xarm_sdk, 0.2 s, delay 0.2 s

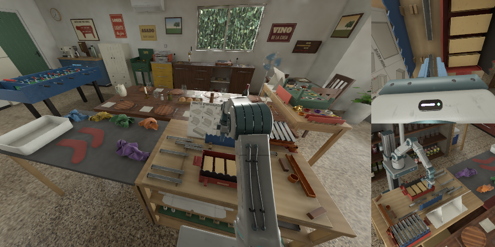R 631 53 177, -2 0 -100, -100 2 2, 18. Base. Camera 9 167 726, 79 16 -59, 20 -98 0
arm.set_servo_cartesian([630.7, 53.0, 177.4, 178.7, -0.2, -91.1])
arm.set_gripper_position(138)
base.move(0.0, 0.0, 0.0)

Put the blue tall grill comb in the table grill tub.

arm.set_servo_cartesian([698.4, 63.0, 171.2, 178.4, 0.0, -91.2])
